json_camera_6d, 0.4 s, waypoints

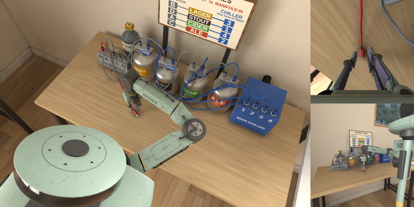R -113 18 1291, -1 52 85, 89 -39 25, 28. Base. Camera 1950, 1 -52 -85
{"arm": {"position": [-0.113, 0.018, 1.291], "rotation": [-0.464, -0.757, 0.461, 0.886, -0.391, 0.250], "gripper": 0.028}, "base": [0.000, 0.000, 0.000]}

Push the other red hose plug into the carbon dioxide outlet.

{"arm": {"position": [-0.117, 0.034, 1.327], "rotation": [-0.537, -0.722, 0.436, 0.844, -0.456, 0.283], "gripper": 0.028}, "base": [0.000, 0.000, 0.000]}
